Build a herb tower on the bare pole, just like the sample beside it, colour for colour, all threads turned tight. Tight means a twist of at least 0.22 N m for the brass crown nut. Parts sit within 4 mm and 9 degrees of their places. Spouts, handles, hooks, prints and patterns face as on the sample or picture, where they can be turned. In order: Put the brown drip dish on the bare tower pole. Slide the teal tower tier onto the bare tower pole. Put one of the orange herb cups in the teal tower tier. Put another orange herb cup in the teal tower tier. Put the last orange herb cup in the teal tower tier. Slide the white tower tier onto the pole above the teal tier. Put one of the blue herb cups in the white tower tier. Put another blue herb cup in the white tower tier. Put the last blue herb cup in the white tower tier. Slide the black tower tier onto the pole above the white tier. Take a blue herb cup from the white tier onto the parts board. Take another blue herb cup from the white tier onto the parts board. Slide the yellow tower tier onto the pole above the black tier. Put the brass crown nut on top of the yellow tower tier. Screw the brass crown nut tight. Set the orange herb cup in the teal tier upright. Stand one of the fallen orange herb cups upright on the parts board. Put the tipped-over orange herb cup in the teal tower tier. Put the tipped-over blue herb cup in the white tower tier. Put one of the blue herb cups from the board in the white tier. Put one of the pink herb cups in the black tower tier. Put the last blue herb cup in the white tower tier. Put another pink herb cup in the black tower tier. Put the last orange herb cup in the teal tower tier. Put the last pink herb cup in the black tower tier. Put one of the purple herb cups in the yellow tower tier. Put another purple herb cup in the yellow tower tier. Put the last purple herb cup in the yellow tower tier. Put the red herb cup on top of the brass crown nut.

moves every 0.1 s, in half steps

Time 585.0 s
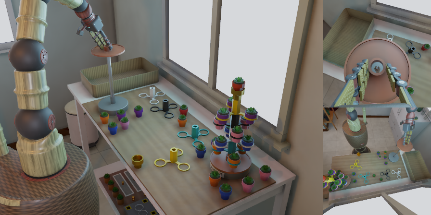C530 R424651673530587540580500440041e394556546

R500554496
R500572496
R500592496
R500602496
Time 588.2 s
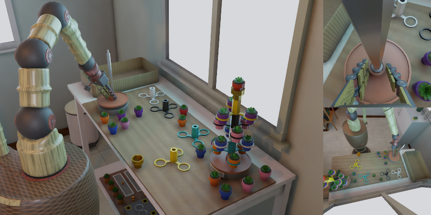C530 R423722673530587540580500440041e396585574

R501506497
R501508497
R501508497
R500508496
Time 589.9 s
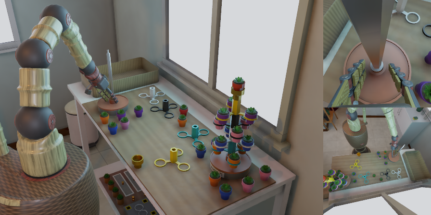C530 R423727673530587540580500440056e397589576

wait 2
R496486491
R490474480498498501500
R483452461496492502500
R484438445495486503500
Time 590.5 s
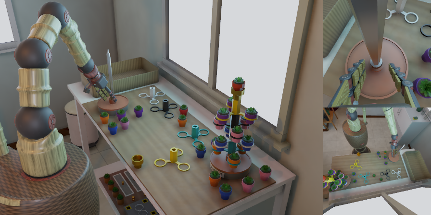C530 R422723670529587539581500442056e396584572

R500432436494480505500
R520438432490474507497
R538456441489474505500
R549474454489476505500
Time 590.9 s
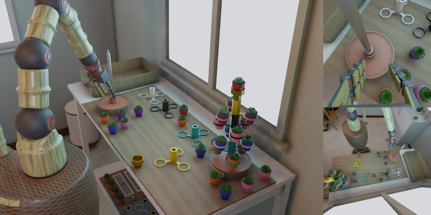C530 R424711657519590539590500456056e400569563

R552488461488476503500
R554488465490476503500
R559488462492474502500
R566488458492472502500
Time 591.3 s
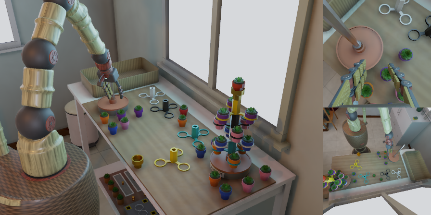C530 R435709650511593535596499472053e408565560

R573492458492470502500
R584492454492464502500
R597492448492456502500
R606492443494452501500
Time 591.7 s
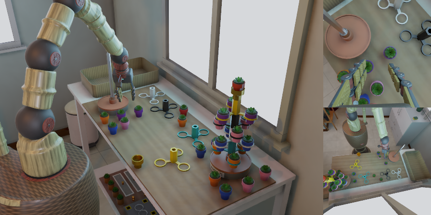C530 R452708641501595531600500496053e419566556

R605492442497452499500
R603492443499450498500
R602494445499450498500
R605494446502450499500
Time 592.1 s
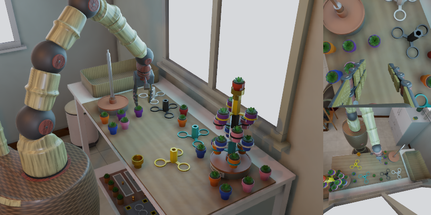C530 R474707630490595529595500531053e432569551

R605496446504452500500
R606496448505452502500
R604498449506450504500
R604498453509450505500
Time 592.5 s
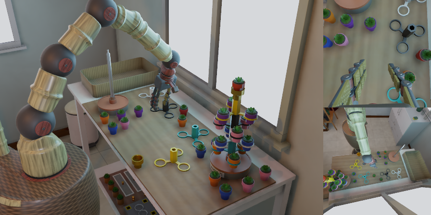C530 R495707620479594527579500561053e448576548

R605498455510452506500
R605500455510454511500
R605506455510456511500
R604520453508458512500
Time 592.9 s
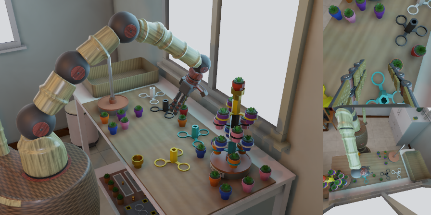C530 R515707613465591524557500582053e466591547

R601530452507464510500
R589542454504472509500
R572546460504482505500
R547538473
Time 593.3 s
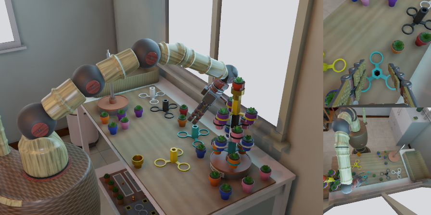C530 R537715602453586518535500594053e482615545

R525524483501498497500
R508508494499500498500
hold
hold
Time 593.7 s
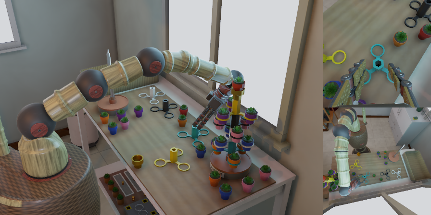C530 R541719600453586517534500594053e485621544

hold
hold
hold
R494496501
R492496502
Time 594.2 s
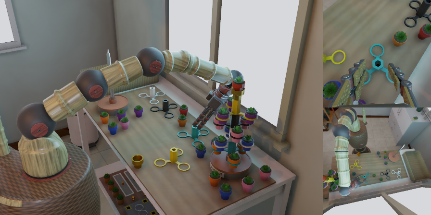C530 R541719600453586517534500594053e485620545

hold
hold
hold
R494508501
R488524503
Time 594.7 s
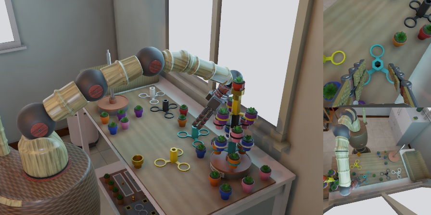C530 R540719601453587517534500594053e485620545

R480548505500498500500
R478560506500498500494
R480554505
R487534504
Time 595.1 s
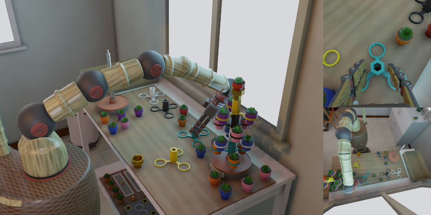C530 R537731602452586517533500594053e485625547

R492512502
hold
hold
R497496499499500498477
